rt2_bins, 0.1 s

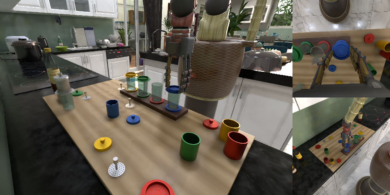R 502 106 142, 0 0 -100, -3 100 0, 62. Camera 952 423 341, -61 -66 -43, -74 67 1

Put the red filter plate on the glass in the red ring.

0 128 128 128 128 128 128 131
